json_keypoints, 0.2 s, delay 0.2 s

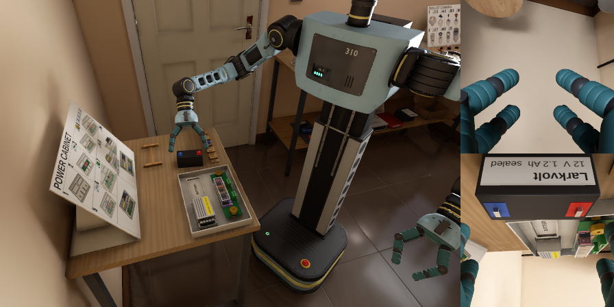R 460 -322 90, 40 55 -73, -80 60 0, 112, tips 19 -65 131, 19 65 131, -19 64 131, -19 -64 131. L 423 411 152, 76 -13 -64, 17 99 0, 30, tips 19 23 131, 19 -23 131, -19 -24 131, -19 23 131. Base. Camera 935 346 733, -56 -53 -64, -70 71 2
{"right": {"points": [411.1, -388.0, 178.0, 512.5, -361.4, 90.0, 406.7, -283.0, 90.3], "thumb": [18.9, -64.7, 131.3], "index": [18.6, 64.6, 131.2], "middle": [-18.6, 64.2, 130.8], "ring": [-18.6, -64.3, 130.9]}, "left": {"points": [332.0, 426.2, 228.6, 427.0, 435.3, 151.6, 418.4, 385.8, 151.5], "thumb": [18.9, 23.2, 131.0], "index": [18.6, -23.2, 131.2], "middle": [-18.6, -23.8, 130.8], "ring": [-18.6, 23.3, 131.0]}, "base": [0.0, 0.0, 0.000]}

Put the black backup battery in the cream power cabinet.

{"right": {"points": [410.5, -387.2, 173.5, 512.0, -361.8, 85.3, 407.0, -282.3, 85.7], "thumb": [18.8, -64.8, 131.1], "index": [18.6, 64.8, 131.1], "ring": [-18.6, -64.4, 131.0]}, "left": {"points": [332.0, 426.4, 228.6, 427.0, 435.4, 151.6, 418.3, 386.0, 151.4], "thumb": [18.9, 23.4, 131.0], "index": [18.6, -22.7, 131.2], "middle": [-18.6, -24.1, 130.8], "ring": [-18.6, 23.0, 130.9]}}
